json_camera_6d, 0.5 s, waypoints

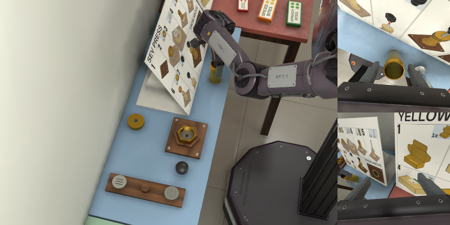R 180 -535 1853, -65 68 33, -32 -65 69, 110. L 169 -166 1771, 0 52 85, -13 -85 52, 66. Camera 1500, 1 -53 -85
{"right": {"position": [0.180, -0.535, 1.853], "rotation": [-0.687, -0.343, -0.641, -0.322, -0.646, 0.692], "gripper": 0.110}, "left": {"position": [0.169, -0.166, 1.771], "rotation": [-0.992, 0.109, -0.068, -0.129, -0.846, 0.518], "gripper": 0.066}}

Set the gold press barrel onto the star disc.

{"right": {"position": [0.180, -0.535, 1.854], "rotation": [-0.688, -0.344, -0.639, -0.321, -0.646, 0.693], "gripper": 0.110}, "left": {"position": [0.169, -0.164, 1.774], "rotation": [-0.993, 0.100, -0.064, -0.119, -0.847, 0.518], "gripper": 0.066}}
